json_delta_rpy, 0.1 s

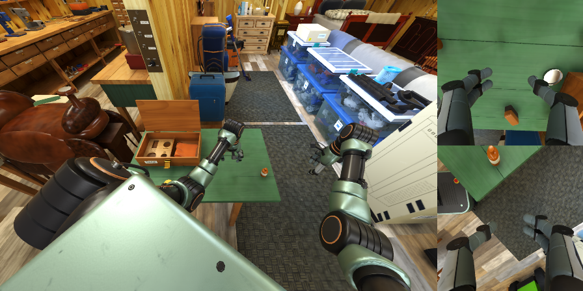R 639 -101 189, 3 14 -99, 100 1 4, 44, tips 0 -31 145, 12 30 147, -12 31 147. L 522 255 103, 2 1 -100, -57 82 -1, 61, tips 0 40 146, 12 -38 147, -12 -38 146. Base. Camera 107 54 758, 53 36 -77, 57 -82 1

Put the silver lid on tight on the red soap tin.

{"right": {"position": {"x": -0.4, "y": 0.4, "z": 0.3}}, "left": {"position": {"x": -7.2, "y": 19.3, "z": -3.1}, "rotation": {"roll": 0.0, "pitch": 0.0, "yaw": 7.2}, "grip": 0.59}}
